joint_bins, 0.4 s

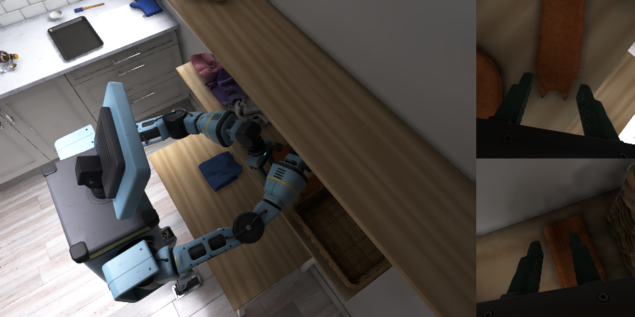R joints 102 15 -74 42 56 -79 32, 726 -250 1191, 54 -18 -82, -16 -98 12, 31. L joints 99 -8 -67 55 78 -82 -2, 542 -145 1189, 22 -40 -89, -89 -46 -1, 51. Torso joints 517. Base. Camera 158 -553 2236, 26 43 -87, 85 -53 -1

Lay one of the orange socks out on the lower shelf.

127 128 128 127 128 129 127 72 127 127 128 126 128 130 127 118 128 128 128 128
